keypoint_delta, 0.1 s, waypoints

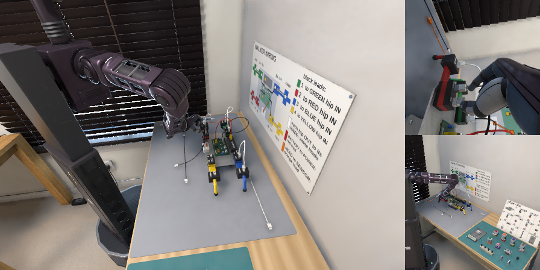R -46 518 749, 65 74 18, 7 -30 95, 11, tips 12 23 105, 13 56 105, 5 37 62, -9 34 55, -18 33 50. Base. Camera 646, -5 60 80, 100 8 0

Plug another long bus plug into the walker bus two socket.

R506477517444535492444539502t500500500i500501500m500500500l500500500 B500500500
